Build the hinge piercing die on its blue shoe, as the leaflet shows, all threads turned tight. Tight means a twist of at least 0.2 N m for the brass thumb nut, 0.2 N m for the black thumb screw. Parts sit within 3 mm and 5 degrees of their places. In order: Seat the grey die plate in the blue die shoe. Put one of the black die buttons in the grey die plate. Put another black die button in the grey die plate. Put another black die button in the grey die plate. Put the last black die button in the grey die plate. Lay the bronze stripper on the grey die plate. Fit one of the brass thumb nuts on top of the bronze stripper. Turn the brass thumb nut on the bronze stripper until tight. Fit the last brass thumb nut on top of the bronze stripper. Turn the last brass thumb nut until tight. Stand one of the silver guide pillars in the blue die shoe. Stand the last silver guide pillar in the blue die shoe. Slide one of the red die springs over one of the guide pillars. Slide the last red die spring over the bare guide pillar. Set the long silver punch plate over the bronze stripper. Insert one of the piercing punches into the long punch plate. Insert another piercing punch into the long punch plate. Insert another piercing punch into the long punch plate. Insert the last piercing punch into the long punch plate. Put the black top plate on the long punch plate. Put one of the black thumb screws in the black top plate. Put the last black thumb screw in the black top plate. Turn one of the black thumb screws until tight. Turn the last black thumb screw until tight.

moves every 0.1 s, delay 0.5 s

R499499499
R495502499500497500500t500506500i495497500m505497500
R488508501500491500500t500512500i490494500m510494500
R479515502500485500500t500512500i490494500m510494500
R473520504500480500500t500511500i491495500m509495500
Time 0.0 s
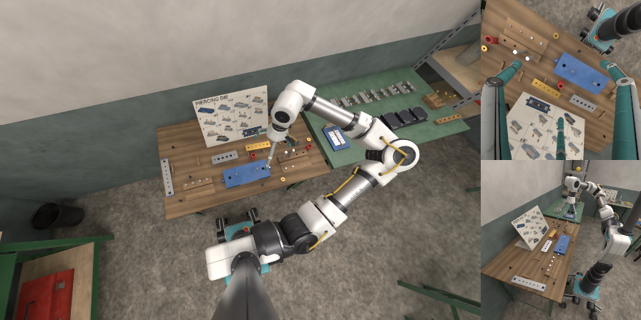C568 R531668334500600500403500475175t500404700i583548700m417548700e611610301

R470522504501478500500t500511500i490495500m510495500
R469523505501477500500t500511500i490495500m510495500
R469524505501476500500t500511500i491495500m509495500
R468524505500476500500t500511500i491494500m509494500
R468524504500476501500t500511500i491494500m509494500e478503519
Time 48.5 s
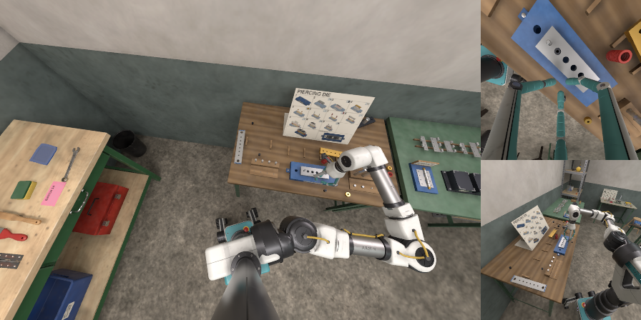C568 R607713308500600500600500498024t500482700i516509700m484509700e637654226

R513505483500523500500e493504478
R511508485500520499500e493503483
R508514489500514499500e495503486
R505519492e496504490
R502515496
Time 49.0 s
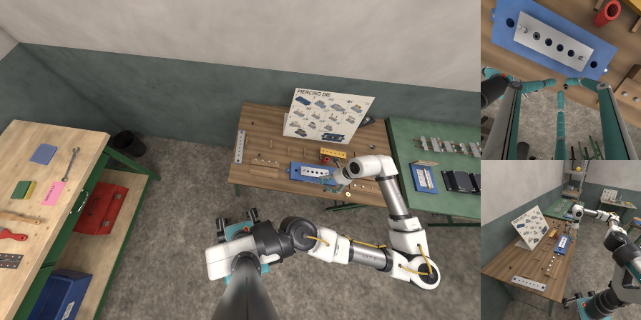C568 R613714302500600500595500467024t500482700i516509700m484509700e634654216

hold
hold
hold
hold
R500504500
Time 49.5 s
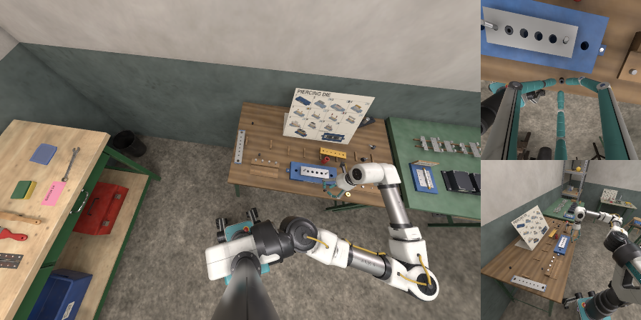C568 R617720297500600500587500450024t500482700i516509700m484509700e632656210

R500510500
R500515500
R499515499
R499510499
hold
hold
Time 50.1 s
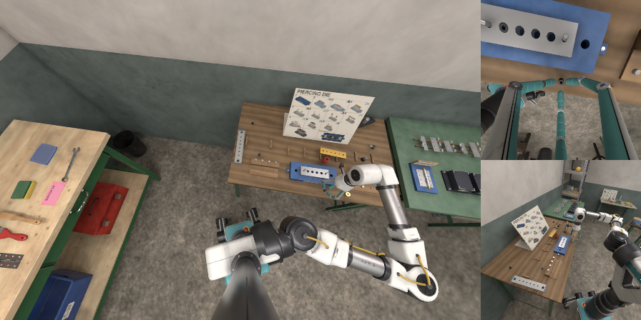C568 R617723297500600500587500450024t500482700i516509700m484509700e632656209

Rt500503500i497499500m503498500
Rt500506500i495497500m505497500
Rm505497500
Rt500506500i495497500m505497500
Rt500506500i495497500m505497500
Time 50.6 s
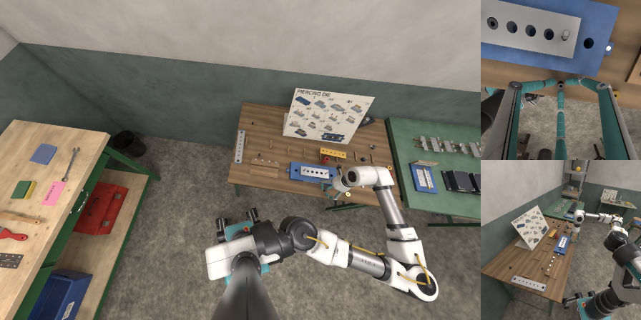C568 R617726297500600500587500450024t500482700i516509700m484509700e632656209

Rt500501500i499500500m505497500
Rt500504498i494497497m506497497
Rt500507496i490494495m510494495
Rt500507497i491495496m508496496
Ri492495497
